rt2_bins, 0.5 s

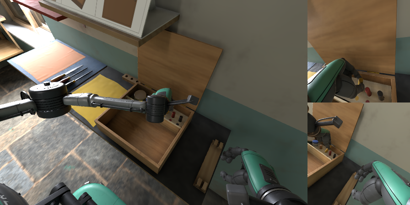R 472 -335 153, 9 28 -96, 97 17 15, 26, tips 15 26 124, 24 67 126, 7 67 125, -10 40 66, -21 39 59. L 608 -89 88, 30 -18 -94, -78 -60 -14, 2, tips 14 -35 124, 16 -59 125, 6 -45 62, -10 -43 55, -22 -42 51. Base. Camera 262 -227 566, 52 34 -78, 57 -82 3

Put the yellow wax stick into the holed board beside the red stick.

0 128 128 128 128 128 128 185 128 128 128 128 128 128 128 128 128 128 128 128 128 128 128 121 141 120 78 95 134 255 129 129 128 128 128 128 128 128 128 128 128 128 128 128 128 128 128 128
